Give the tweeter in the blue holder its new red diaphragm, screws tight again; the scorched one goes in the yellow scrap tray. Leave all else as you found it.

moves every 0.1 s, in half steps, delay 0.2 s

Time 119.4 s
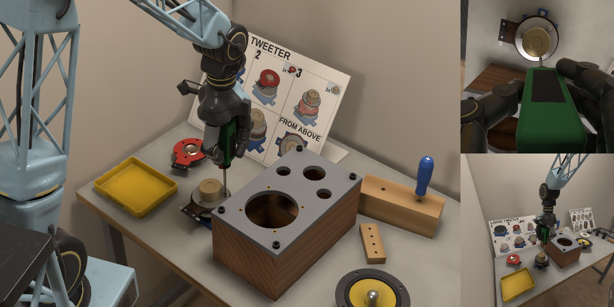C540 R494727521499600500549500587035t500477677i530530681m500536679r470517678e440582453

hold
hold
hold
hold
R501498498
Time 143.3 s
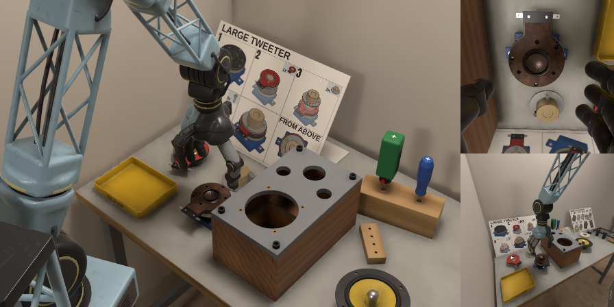C540 R486747525500600501427500569109t500435676i530563678m500568678r470563678e453588463

R499518498m500497500
R500504500500498500500m500497500
hold
hold
R502518501
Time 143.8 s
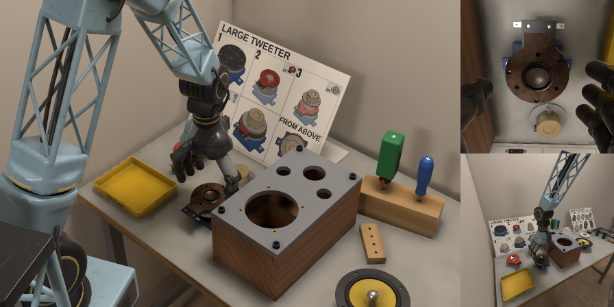C540 R486753525500600500427500568107t500435676i530563678m500565678r470563678e456590466

R502536501501500502500
R502546501
R502542501
R500532500
R500522500
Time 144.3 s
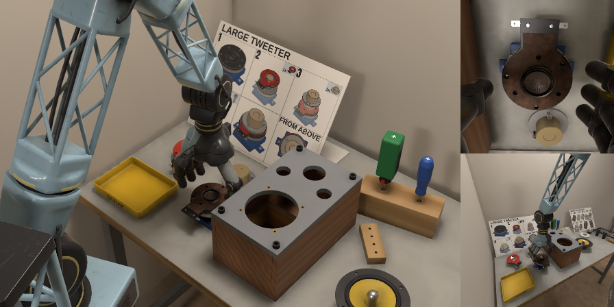C540 R487759525499600500427499568106t500435676i530563678m500564678r470563678e460593469

hold
R500502500
hold
hold
hold
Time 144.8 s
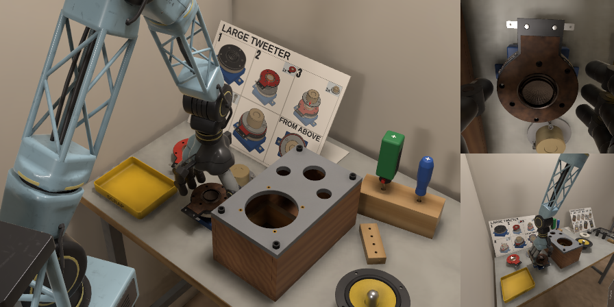C540 R487764525499600501427499568106t500435676i530563678m500564678r470563678e462595473

Rt500501500i500498500r500498500
Rt500504500i500494500m500496500r500494500
Rt500508500i500491500m500492500r500491500
Rt500510500i500489500m500490500r500489500
Rt500509500i500489500m500489500r500489500
Rt500495500i500489500m500501500r500489500
Rt500499500i500501500m500498500r500501500
Rt500506500i500501500m500496500r500502500
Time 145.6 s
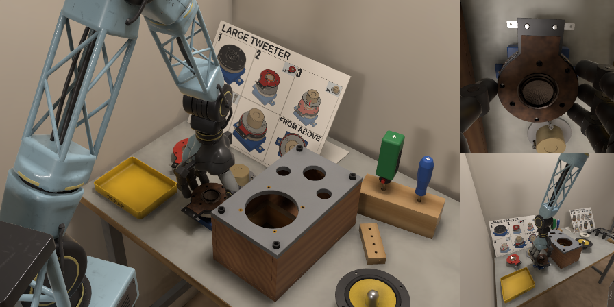C540 R487764525499600501427499568094t500441676i530551678m500558678r470549678e462595473

Rt500511500i500498500m500494500r500499500
Ri500496500m500494500
Rt500512500i500492500m500489500r500494500
Rt500512499i500492499
hold
R500496500
R500474500
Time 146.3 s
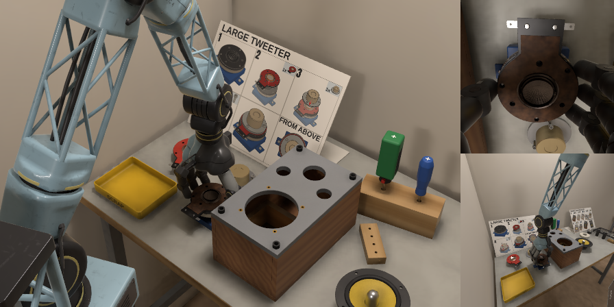C540 R487764525499600501427499568092t500442676i530549678m500557678r470548678e462595473

R500448500
R500424500t500512499i500493499m500489499r500495499
R498420499500498500500t500512499i500492500m500489499r500494499
R491436504500492500500
R480460507500482500500
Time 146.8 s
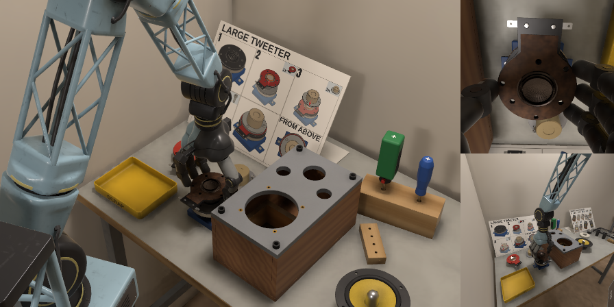C540 R487752525499600501427499568089t500443676i530547677m500555678r470546678e458591466

R458492518499464502500
R436514525499446502500
R420526529498432499500
R415530532501426498500
R413530533500426500500
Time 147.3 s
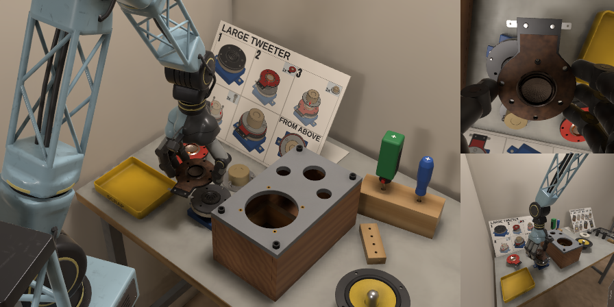C540 R476747529498600501409498541089t500442676i530547678m500555678r470545678e452587461

R413530531500426500500
R413528533500426500500
R416526530502430501500e498518541
R427524527501438502500e496516538
R439520521499448502500e500516533
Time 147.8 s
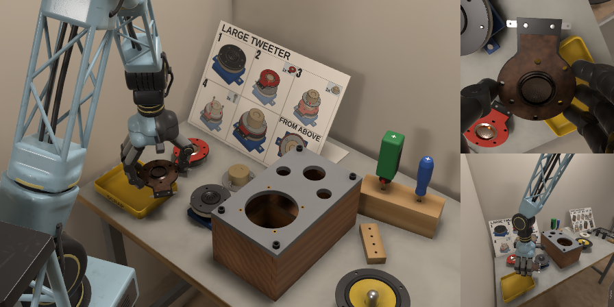C540 R451756539500600500406500467089t500442676i530547678m500555678r470545678e453592473

R456514518500462500500e502514523
R472510511502476501500e502508515
R486504505502490501500e502504507
Re501500502
hold
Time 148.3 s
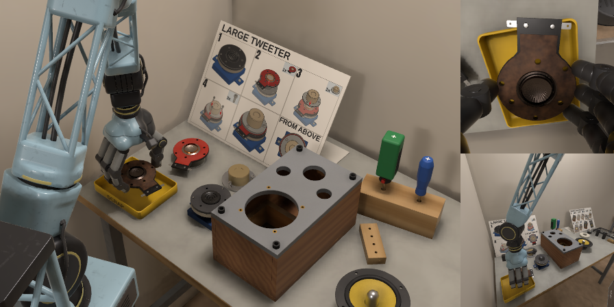C540 R440760543499600499421499439089t500442676i530547678m500555678r470545678e452595479

hold
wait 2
R493510513500502500500
R485520525500506500500
R482528528500506500500
R484526523500506500500
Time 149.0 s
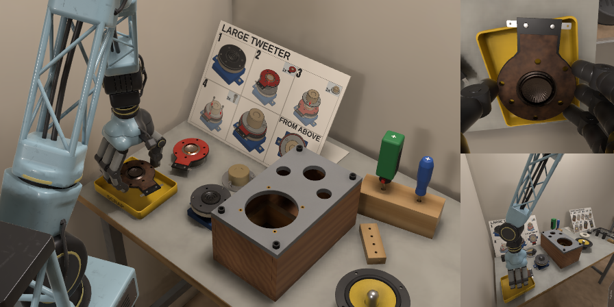C540 R440760543499600500420499440089t500442676i530547678m500555678r470545678e452595481

R490522514
R496518507
R500510500
hold
hold
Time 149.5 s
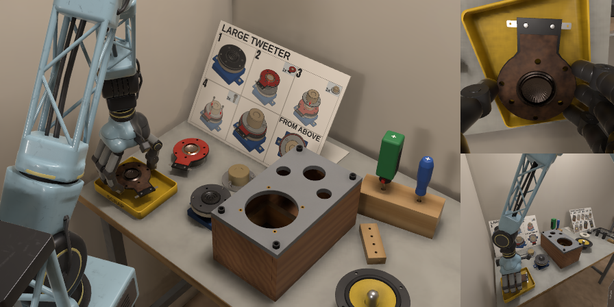C540 R436767549499600499418499443089t500442676i530547678m500555678r470545678e452600489

R500500500t500510500i500495500m500493500r500497500
Rt500503500i500498500m500497500r500499500
Rt500499500i500501500m500501500r500501500
hold
Ri500501500m500501500r500501500
Rt500499500i500501500m500501500r500501500
Rt500497500i500503500m500503500r500504500
Rt500493500i500510500m500507500r500510500
